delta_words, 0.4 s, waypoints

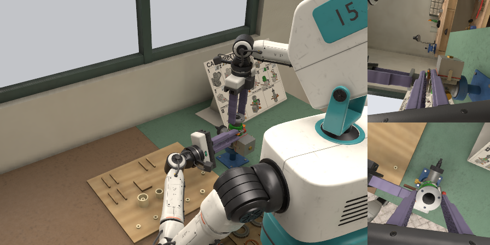R 189 717 1125, 0 100 0, 58 0 81, 57. L 179 765 1078, 78 0 62, 20 95 -24, 12. Base. Camera 914, 0 55 83, 100 -1 0

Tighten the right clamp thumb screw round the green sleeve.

R away 1 tipaway 0 close 10 L left 6 near 5 tipnear 7 tipright 6 close 1 B500500500
